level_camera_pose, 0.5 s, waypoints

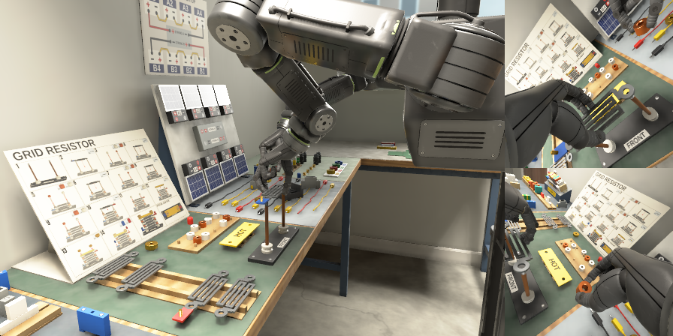R 53 220 984, 4 94 -34, -99 0 -12, 7, tips 14 25 104, 13 52 105, 6 38 53, -8 35 47, -18 35 43. L 47 235 822, -3 100 -6, 91 0 -40, 34, tips 13 -15 105, 20 -62 105, 5 -62 105, -8 -35 47, -17 -32 45. Base. Camera 378, 0 22 98, 100 2 0
R513555496504594466401500488007t500500500i500500500m500500500r500500500l500500500 L512559455497600494591500460034t500500500i500500500m500500500r500500500l500500500 B500500500

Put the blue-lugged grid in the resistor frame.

R513555496504594466401500488000t501512497i502488496r500499501 L512572455497600494591500460020t502475493i499514497m500513496r500501500l500499500
